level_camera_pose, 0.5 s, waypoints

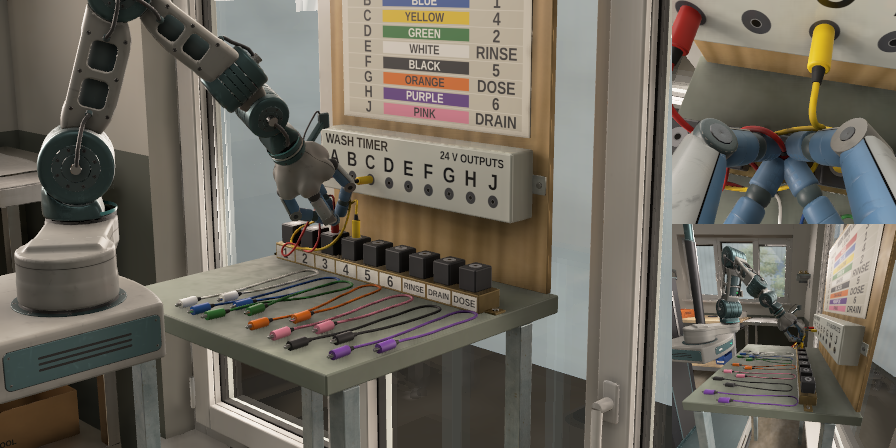R -17 423 1874, 40 76 51, 23 45 -86, 7, tips 0 -15 156, 15 0 155, 0 11 154, -11 0 153. Base. Camera 523, -1 23 97, 100 2 0
R496606718540576551523545414007t500500500i500500500m500500500r500500500 B500500500

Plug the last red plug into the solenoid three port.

R496606718540576551523545414030t500488502i512500503m500512504r487500504
